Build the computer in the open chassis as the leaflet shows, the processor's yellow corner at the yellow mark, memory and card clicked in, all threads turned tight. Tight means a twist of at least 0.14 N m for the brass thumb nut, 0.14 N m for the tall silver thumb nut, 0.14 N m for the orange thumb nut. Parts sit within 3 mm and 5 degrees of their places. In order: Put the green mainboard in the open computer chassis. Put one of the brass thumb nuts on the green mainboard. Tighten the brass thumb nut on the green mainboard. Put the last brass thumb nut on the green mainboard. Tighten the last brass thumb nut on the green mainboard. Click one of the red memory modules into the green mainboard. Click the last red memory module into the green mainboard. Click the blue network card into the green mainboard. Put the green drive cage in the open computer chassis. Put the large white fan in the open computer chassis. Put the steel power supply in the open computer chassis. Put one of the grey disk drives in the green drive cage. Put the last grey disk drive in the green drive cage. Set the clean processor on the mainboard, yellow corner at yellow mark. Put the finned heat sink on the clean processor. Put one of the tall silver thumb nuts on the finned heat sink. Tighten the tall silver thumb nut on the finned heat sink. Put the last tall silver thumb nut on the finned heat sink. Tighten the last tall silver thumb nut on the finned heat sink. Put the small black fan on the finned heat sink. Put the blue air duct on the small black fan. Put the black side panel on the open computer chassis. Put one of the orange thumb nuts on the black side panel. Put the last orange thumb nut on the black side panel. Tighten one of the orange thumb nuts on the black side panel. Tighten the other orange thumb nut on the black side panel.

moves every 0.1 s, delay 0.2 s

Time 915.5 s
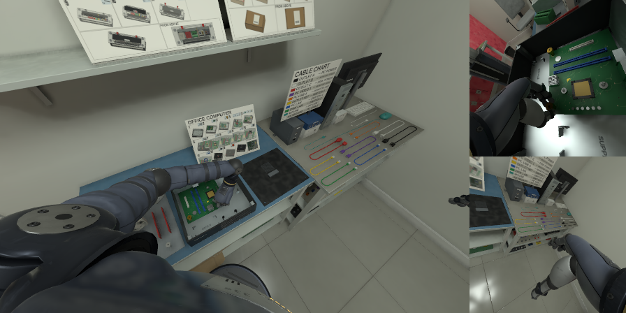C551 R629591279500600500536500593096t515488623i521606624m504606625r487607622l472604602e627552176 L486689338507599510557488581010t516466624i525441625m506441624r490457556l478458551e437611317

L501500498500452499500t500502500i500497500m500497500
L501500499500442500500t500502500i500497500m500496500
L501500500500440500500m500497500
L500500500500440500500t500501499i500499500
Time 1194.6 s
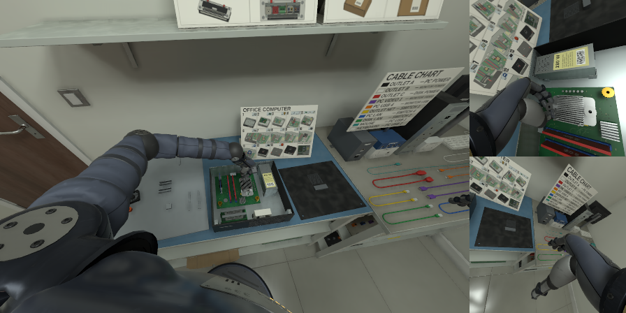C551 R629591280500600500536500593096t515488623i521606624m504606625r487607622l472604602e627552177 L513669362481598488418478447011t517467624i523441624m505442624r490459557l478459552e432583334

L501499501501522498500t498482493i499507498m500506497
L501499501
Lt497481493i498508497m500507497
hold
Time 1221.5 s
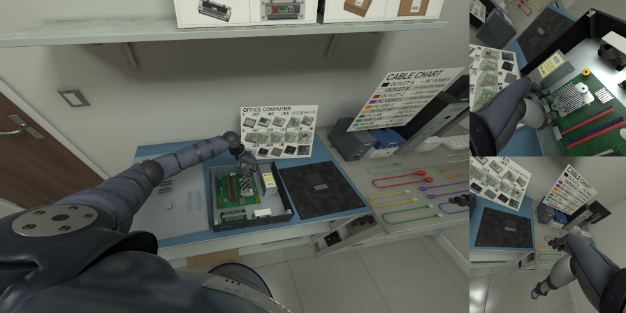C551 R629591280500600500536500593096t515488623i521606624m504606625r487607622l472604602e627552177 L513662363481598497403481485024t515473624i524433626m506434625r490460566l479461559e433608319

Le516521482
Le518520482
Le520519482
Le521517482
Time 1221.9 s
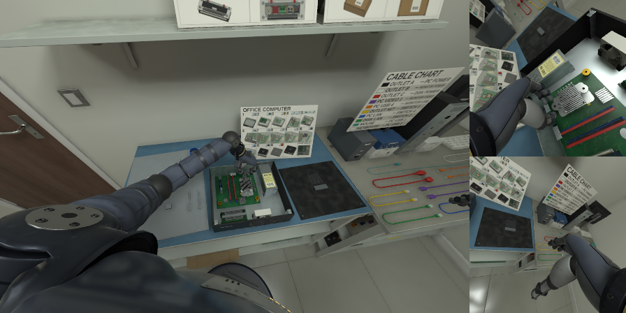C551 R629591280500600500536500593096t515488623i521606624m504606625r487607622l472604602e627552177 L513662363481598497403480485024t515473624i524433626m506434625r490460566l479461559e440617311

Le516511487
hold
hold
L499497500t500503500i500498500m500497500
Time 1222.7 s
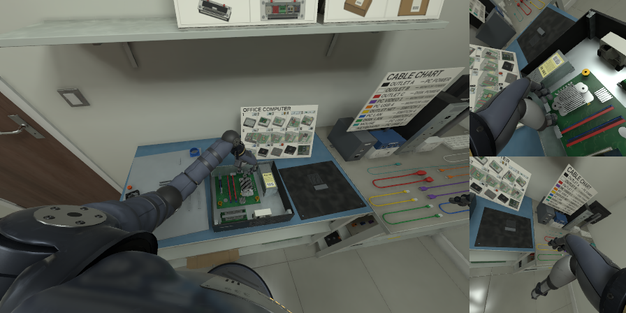C551 R629591280500600500536500593096t515488623i521606624m504606625r487607622l472604602e627552177 L512660363480598498403480485044t515482624i524423626m506424625r490460566l479461559e445621306

L465487494500498499500
L455490492500497498500
L448494491500497498500
L446495490500497498500e460501477
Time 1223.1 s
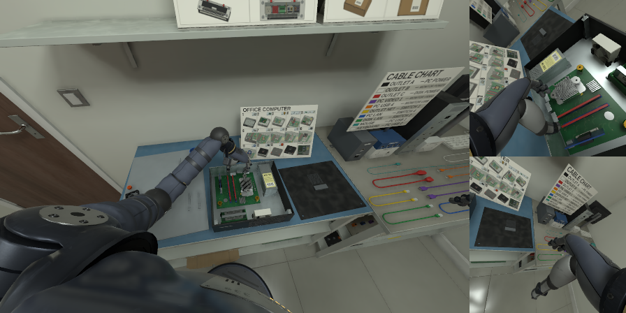C551 R629591280500600500536500593096t515488623i521606624m504606625r487607622l472604602e627552177 L498654360483598497403483482069t515495624i524411626m506412625r490460566l479461559e433622302

L446495490500497498500
L446497491500496498500
L446498491500496498500
L446500491500497498500
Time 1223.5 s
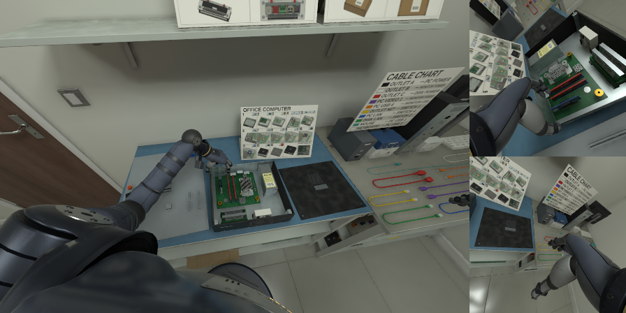C551 R629591280500600500536500593096t515488623i521606624m504606625r487607622l472604602e627552177 L475653356486599497404486477069t515495624i524411626m506412625r490460566l479461559e415622292

L446503491500497499500
L447506491500497499500e474492471
R500500500 L447509490500496498500
L447512490500496498500
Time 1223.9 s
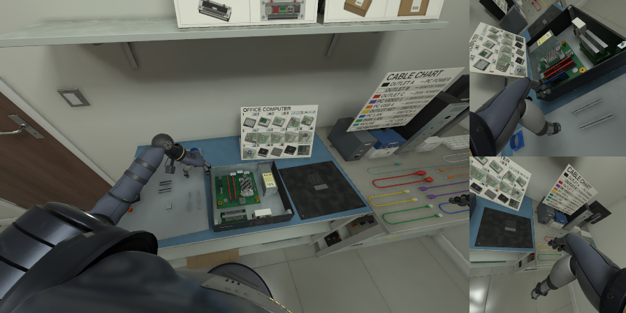C551 R629591280500600500536500593096t515488623i521606624m504606625r487607622l472604602e627552177 L451654352489599498405489472069t515495624i524411626m506412625r490460566l479461559e401617279

L447512491500497499500
L447513491500497499500
L447513491500497498500
L447513491501496498500
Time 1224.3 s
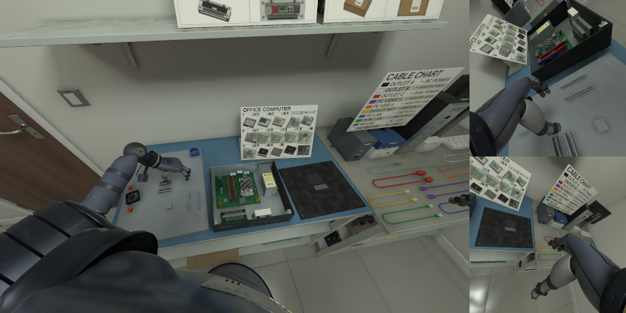C551 R629591280500600500536500593096t515488623i521606624m504606625r487607622l472604602e627552177 L428659348493600498406492467069t515495624i524411626m506412625r490460566l479461559e393614267

L447512491501496499500
L448512490500497499500
L448513491500497498500
L447514491501497498500
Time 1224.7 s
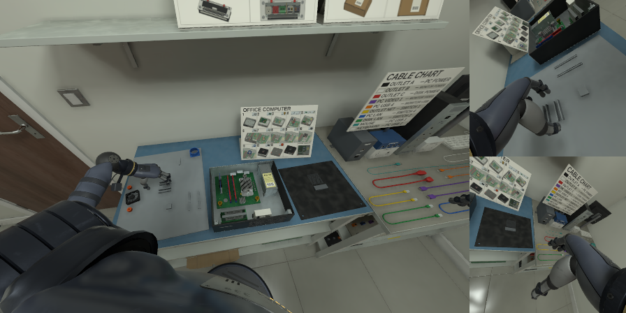C551 R629591280500600500536500593096t515488623i521606624m504606625r487607622l472604602e627552177 L405664344496600498408496462069t515495624i524411626m506412625r490460566l479461559e390611261

L448513491501497499500
L454512492501497499500
L462512493500497499500
L473510495500498500500
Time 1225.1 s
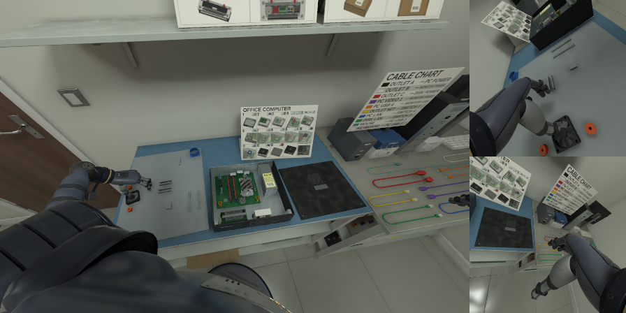C551 R629591280500600500536500593096t515488623i521606624m504606625r487607622l472604602e627552177 L384670340500600500409500457069t515495624i524411626m506412625r490460566l479461559e388609261

L483506498
L493503499
L498501499
hold
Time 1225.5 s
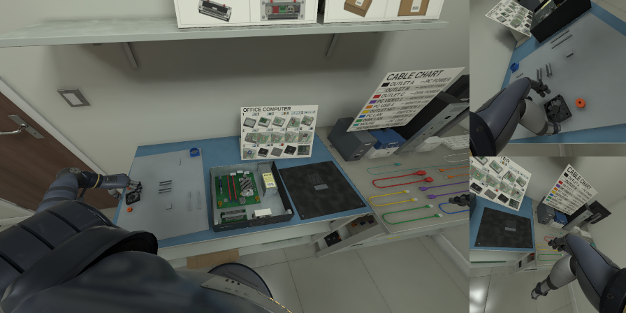C551 R629591280500600500536500593096t515488623i521606624m504606625r487607622l472604602e627552177 L375673338500600500410500456069t515495624i524411626m506412625r490460566l479461559e387608264

hold
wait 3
L501502500
L501505500
L501510501500499500500
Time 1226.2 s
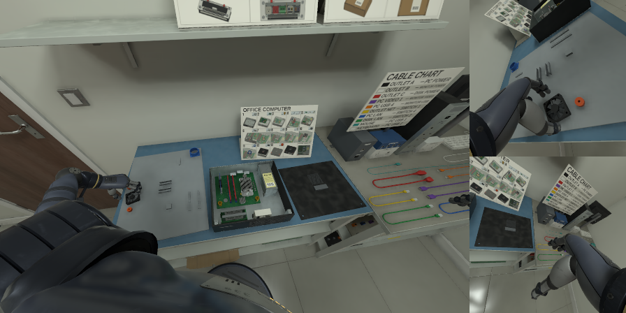C551 R629591280500600500536500593096t515488623i521606624m504606625r487607622l472604602e627552177 L375673338500600500410500456069t515495624i524411626m506412625r490460566l479461559e387608264

L501513501
L500512500
L499508500
L500504500
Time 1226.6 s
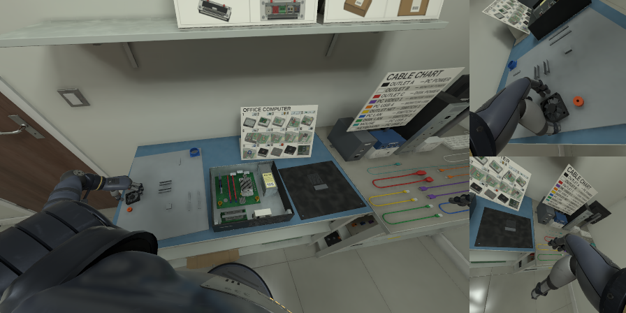C551 R629591280500600500536500593096t515488623i521606624m504606625r487607622l472604602e627552177 L375678338500600500411500455069t515495624i524411626m506412625r490460566l479461559e388609265

hold
hold
hold
Lt500494500i499507500m500505500
Li499509500
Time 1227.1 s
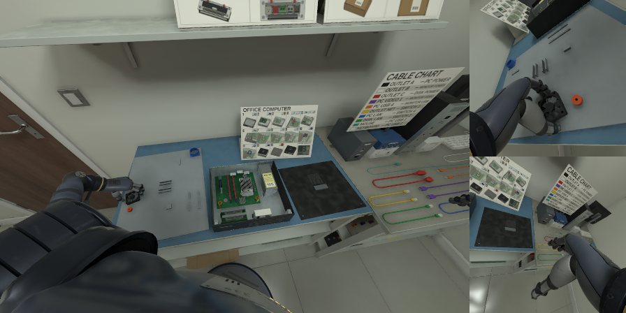C551 R629591280500600500536500593096t515488623i521606624m504606625r487607622l472604602e627552177 L375679338500600500411500455069t515495624i524411626m506412625r490460566l479461559e389609266

Lt500494500i500504500m500505500
L500500500t500495500i500503500m500505500
Lt500492500i500503500
Lt501476496i499512498m500510498r500500497l500500498
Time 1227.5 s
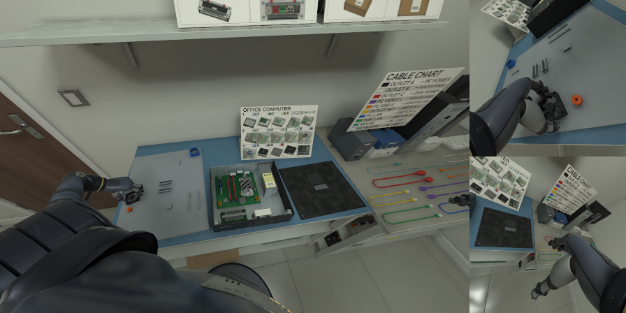C551 R629591280500600500536500593096t515488623i521606624m504606625r487607622l472604602e627552177 L375679338500600500411500455056t515489624i524418626m506418625r490460566l479461559e389609266

Lt503462490i498520496m500517495
Lt503462490m500518496r500500497l501500497
L500497500t503467492i499519497r500500497
L501494500t502474495i499515498m499513498r500500497l501500498
L506489500t501481497i499511499m499510498r500500497l500500498
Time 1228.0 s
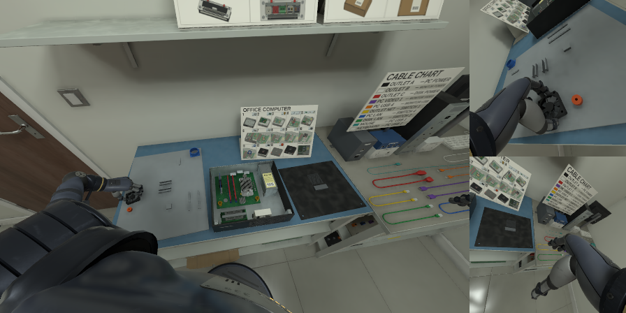C551 R629591280500600500536500593096t515488623i521606624m504606625r487607622l472604602e627552177 L376679338500600500411500455052t515486624i523419625m507419625r490460563l479461557e389609265

L513485501500501500500t501486498i499509499m499507499r500500497l500500498
L524483502500502500500t501490499i500507500m500505499l500500498
L535482504500503499500t500492500i500505500m500504500r500499497l500499498
L544484504500503499500t500494500m500503500r499499498
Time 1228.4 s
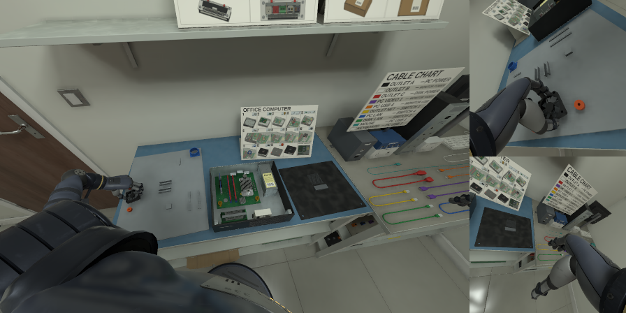C551 R629591280500600500536500593096t515488623i521606624m504606625r487607622l472604602e627552177 L379674339499600500410499456053t515487624i523419625m506419625r491460560l479461554e388609262

L551486505500503500500t500492499r499498499l500499499
L553487505500503500500t501487499i500507500m500506499
L554487505500503499500t501481497i499510499m500509498
L553487505500504499500t501480497r500499499l500499499
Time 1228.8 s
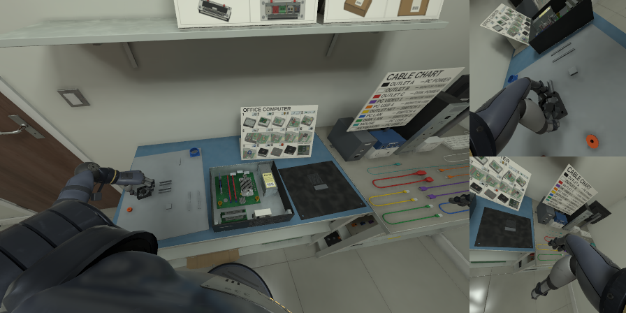C551 R629591280500600500536500593096t515488623i521606624m504606625r487607622l472604602e627552177 L399667341499600500408499460054t515488625i524419626m506419625r490459558l479459552e391612258

L553488505500504499500t501482497
L553488505500503499500t501484498i499508499m500507499
L553487505500503500500t501487499i500507499m500506499r500499499e511510512
L553487505500504500500t501489499i500506499m500505499
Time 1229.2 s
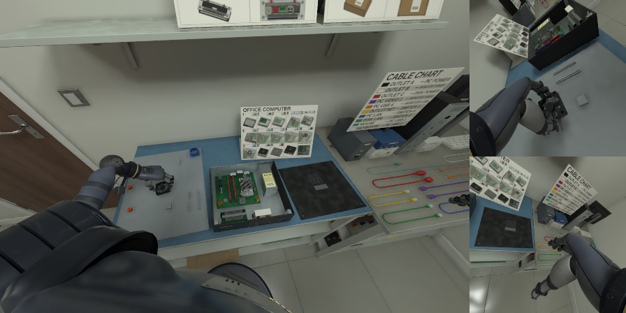C551 R629591280500600500536500593096t515488623i521606624m504606625r487607622l472604602e627552177 L423662343500600500406500465053t515487624i524420626m506419625r490458557l478458552e394615261

L554487506500504499500t501490499
L553488506500503499500m500504499
L553489505500503499500t501489499m500505499
L554490505501504500500t501487499e522511523
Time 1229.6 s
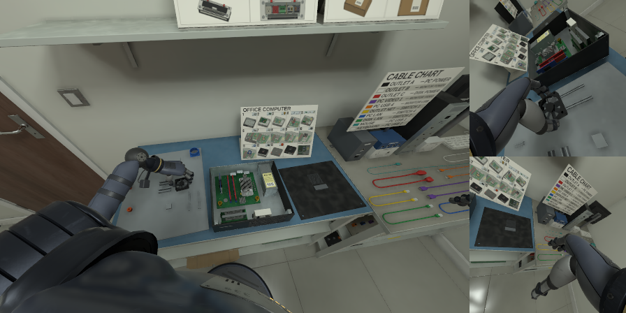C551 R629591280500600500536500593096t515488623i521606624m504606625r487607622l472604602e627552177 L446656345500600499404499470054t515488624i524420625m507419625r490457556l478458551e399619269

L554493505501504500500t501486499i499507500e527512524
L554497505500503499500m499506499e529512523
L554501505500503499500e532511522
L554504505500504500500e535510521
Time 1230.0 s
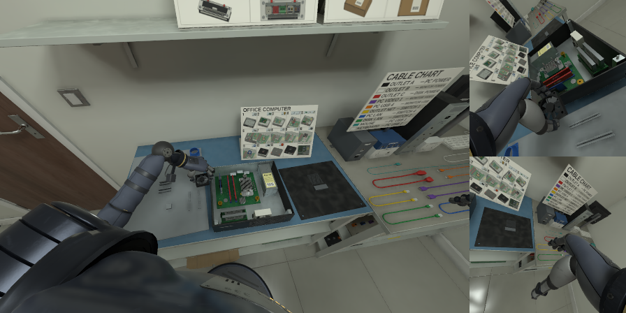C551 R629591280500600500536500593096t515488623i521606624m504606625r487607622l472604602e627552177 L469653348499600500403499476054t515488624i524420626m507419625r490457556l478458551e410624280

L554506505500504500500
L553509505500503499500
L552511505501503499500
L546513504501503499500
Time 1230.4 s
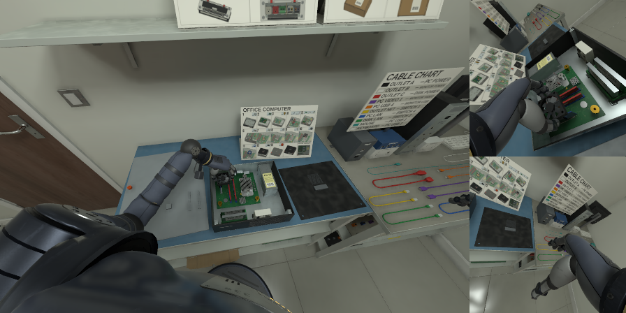C551 R629591280500600500536500593096t515488623i521606624m504606625r487607622l472604602e627552177 L493655350499600499402499481054t515488624i524419626m506419625r490457556l478458551e426627289

L539512503
L527510502500502500500
L516507501
L507503501
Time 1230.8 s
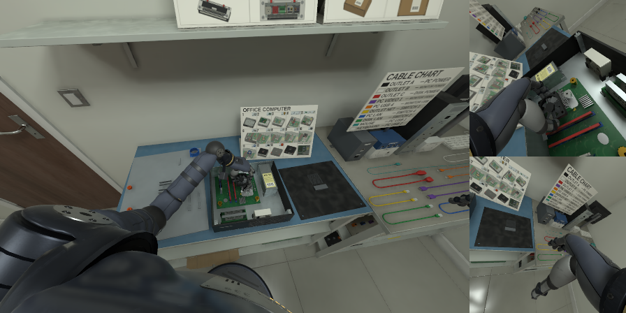C551 R629591280500600500536500593096t515488623i521606624m504606625r487607622l472604602e627552177 L512661352500600500401500484054t515488624i524419626m506419625r490457556l478458551e438628294

hold
hold
hold
hold
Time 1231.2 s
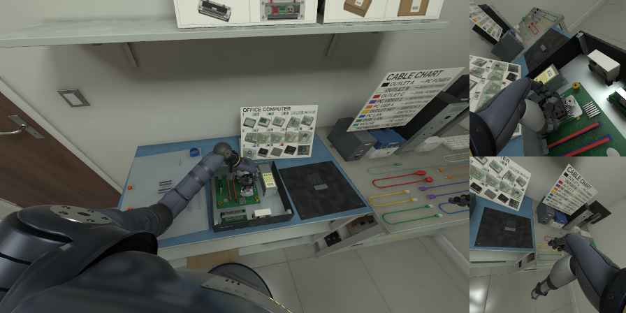C551 R629591280500600500536500593096t515488623i521606624m504606625r487607622l472604602e627552177 L515662352500600500401499486054t515488624i524419626m506419625r490457556l478458551e440628294

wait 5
L499500500
hold
hold
hold
L500501500
L499503500
L499505500501500500500
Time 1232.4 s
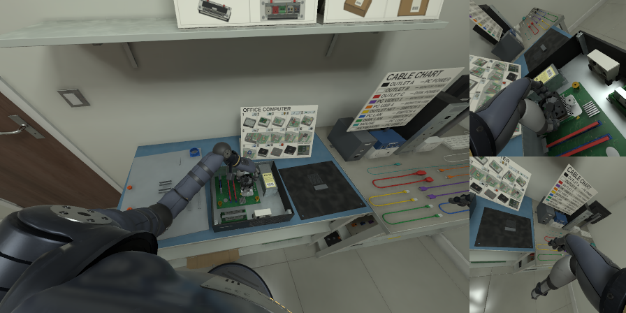C551 R629591280500600500536500593096t515488623i521606624m504606625r487607622l472604602e627552177 L515662352500600500401500486054t515488624i524419626m506419625r490457556l478458551e439628294

L499506500
L500505500
L500504500t499486499m500506499
hold
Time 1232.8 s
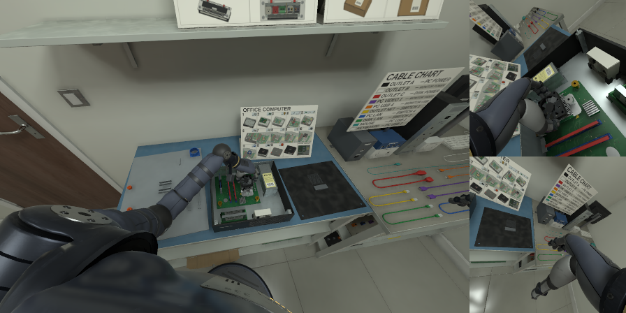C551 R629591280500600500536500593096t515488623i521606624m504606625r487607622l472604602e627552177 L514664352500600501401500485054t516488624i524419626m506419625r490457556l478458551e439629293

L499503500
L499501500t501486498i500508499
Lt501485498m500507499
Lt501486498
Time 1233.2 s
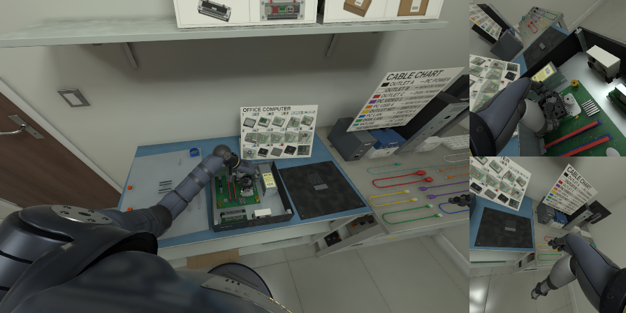C551 R629591279500600500536500593096t515488623i521606624m504606625r487607622l472604602e627552177 L514665352500600501401500485054t514487625i524419626m506419625r490457556l478458551e439629293

Lt501488499i499508499
hold
Lt501489499m500506499
hold
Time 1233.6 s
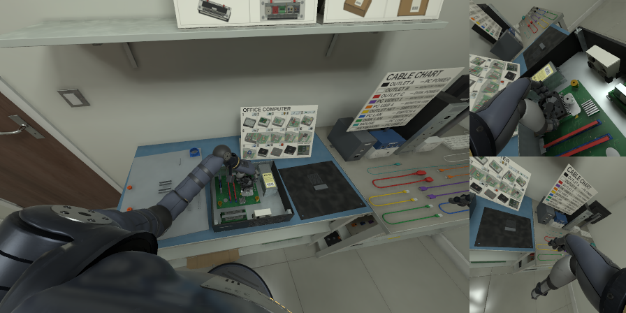C551 R629591280500600500536500593096t515488623i521606624m504606625r487607622l472604602e627552177 L514665352500600501401500485054t515487625i524419626m506419625r490457556l478458551e439629293

L500501500t501488499
L500504500
L500507500t501487498m500507498
L500509499500499501500t501486498
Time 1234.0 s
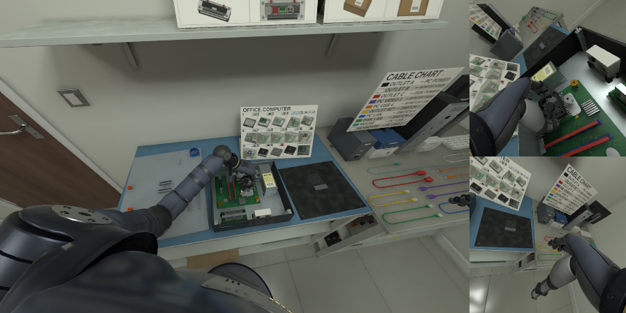C551 R629591280500600500536500593096t515488623i521606624m504606625r487607622l472604602e627552177 L514666352500600501401500485054t515487625i524419625m506419625r490457556l478458551e439629293

L500508499
L500505499
L499502500
L499501500
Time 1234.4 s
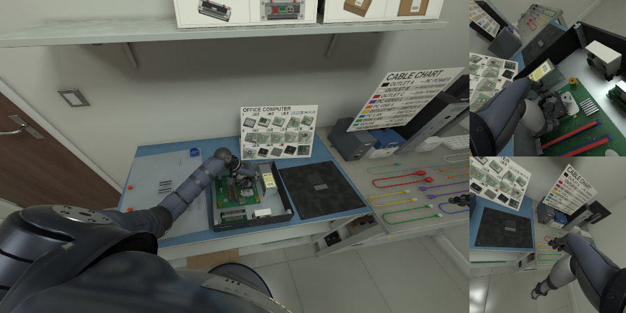C551 R629591280500600500536500593096t515488623i521606624m504606625r487607622l472604602e627552177 L514669352499600501401499485054t515487624i524419625m506419625r490457556l478458551e439629292

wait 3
Lt501493500i500504500m500504500
Lt500499500i500500501m500501500
Lt500502500i500498500m500499500
L500499500t500503500i500497500m500497500
L500497500t500504500i500496500m500496500
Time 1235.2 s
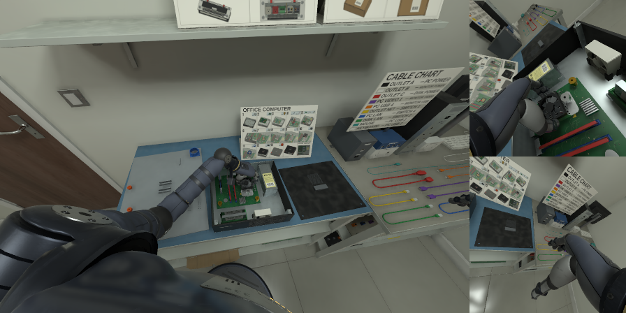C551 R629591280500600500536500593096t515488623i521606624m504606625r487607622l472604602e627552177 L514669352499600501401499485056t515489624i524418626m507418625r490457556l478458551e439629292

L500494500t500505500i500495500m500494500r500501502l500501501
L498487502500498500500m500497500r500500504l500502504e501501500
L495480504500496500500r500501504l500501503
L488476510500492500500r500503504l501501505
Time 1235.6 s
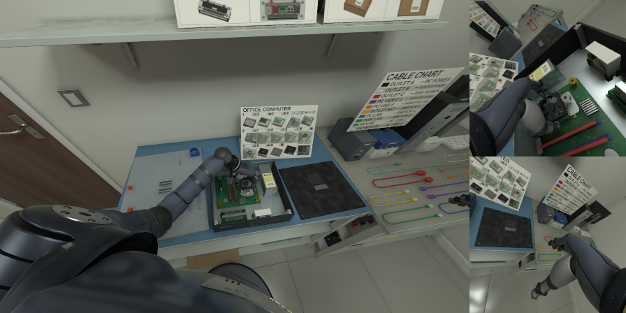C551 R629591280500600500536500593096t515488623i521606624m504606625r487607622l472604602e627552177 L514666352499600501401499483066t515493624i524413626m507412625r490458558l478459553e440629292

L479475517500488500500r500502504l501501504
L470479523500482499500r500501505l501501504
L464484528500477499500l500500502
L460490532500475500500
